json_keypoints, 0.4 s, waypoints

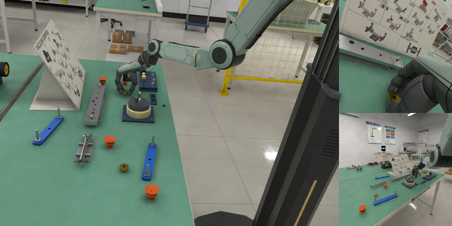R 619 -309 828, 4 -1 -100, 97 -25 4, 19, tips 19 36 149, 32 73 151, 8 74 149, -13 48 74. Base. Camera 316 927 1432, 6 -87 -48, -98 -13 11
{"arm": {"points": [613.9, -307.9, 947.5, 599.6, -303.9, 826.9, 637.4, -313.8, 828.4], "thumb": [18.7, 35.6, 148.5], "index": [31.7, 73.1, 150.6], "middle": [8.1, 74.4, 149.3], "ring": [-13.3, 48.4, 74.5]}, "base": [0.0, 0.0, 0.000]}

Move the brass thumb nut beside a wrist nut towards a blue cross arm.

{"arm": {"points": [614.0, -307.0, 949.3, 606.8, -304.7, 828.9, 630.4, -310.9, 829.9], "thumb": [21.6, 50.6, 144.5], "index": [30.0, 64.3, 148.1], "middle": [7.9, 69.7, 147.2], "ring": [-13.2, 49.4, 70.4]}}
